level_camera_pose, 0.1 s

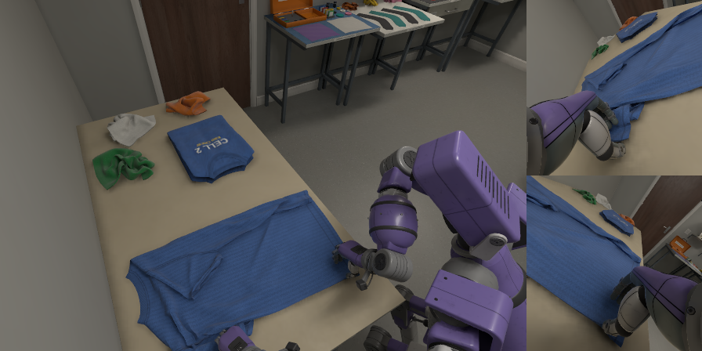R 262 869 434, -1 100 2, -45 -2 89, 38, tips 14 20 124, 21 73 125, 4 73 125, -13 74 122. L -45 869 204, -2 100 1, 68 2 -74, 36, tips 15 -21 124, 21 -72 125, 4 -72 125, -12 -73 121. Base. Camera 1697, 1 73 69, 100 -2 0
R566717358499600502455498589038t500500500i500500500m500500500r500500500 L489717301498600501568502426036t500500500i500500500m500500500r500500500 B500500500

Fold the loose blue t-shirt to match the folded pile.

R566719358499600502455497589038 L489719301m500500501
